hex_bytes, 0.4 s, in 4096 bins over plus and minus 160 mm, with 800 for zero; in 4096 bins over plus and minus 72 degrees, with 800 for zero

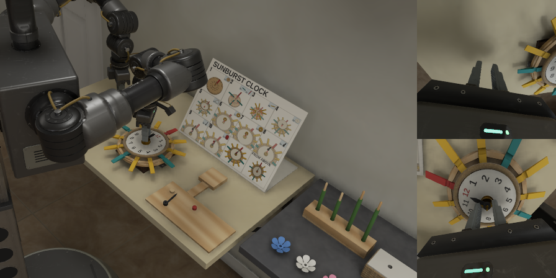R -107 1058 1292, 0 100 0, -13 0 -99, 25. L -223 1041 1500, 0 100 0, 34 0 -94, 22. Base. Camera 1138, 6 63 77, 99 -10 0

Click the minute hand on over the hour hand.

85C8C867D8007FF7F1C5D800800800800800800CBD800800800
